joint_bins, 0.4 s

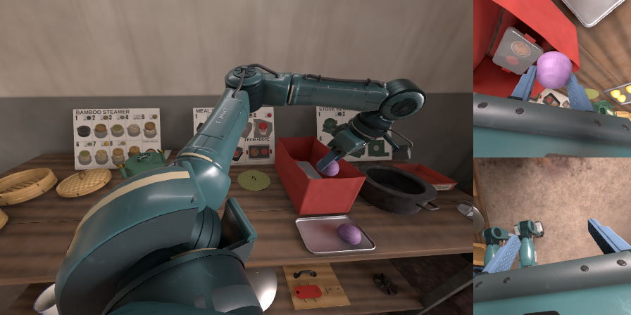R joints -7 112 15 115 113 -87 29, 356 -385 175, 0 0 -100, 0 -100 0, 110. L joints 125 43 -119 92 99 -105 -43, 476 326 205, -5 40 -91, -99 -12 0, 48. Torso joints 278. Base. Head 65 30. Camera 67 82 451, 36 79 -50, 91 -42 0

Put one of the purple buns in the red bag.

128 128 128 128 128 128 128 255 121 142 125 85 98 151 30 112 127 128 128 128 128 128
